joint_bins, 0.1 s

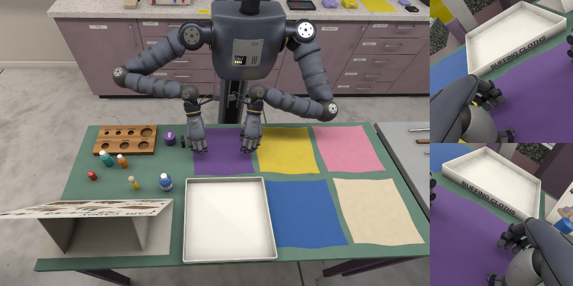R joints 30 65 -51 142 29 -72 74, 406 -188 43, 3 19 -98, 100 0 3, 44, tips 16 20 124, 21 77 125, 4 81 125, -12 80 122, -27 82 109. L joints 53 21 -79 127 19 -100 92, 407 -26 42, 3 -19 -98, -100 0 -3, 43, tips 16 -22 124, 21 -78 125, 4 -81 125, -12 -81 122, -28 -82 109. Torso joints 682. Base. Camera 978 -198 826, -59 6 -80, 6 100 3

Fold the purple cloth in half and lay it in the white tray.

127 127 127 127 126 129 128 120 127 119 129 128 133 129 128 130 129 128 128 128 128 128 128 127 128 127 128 127 128 128 118 127 137 129 128 123 129 128 126 129 128 128 128 128 128 128 128 128 128 128
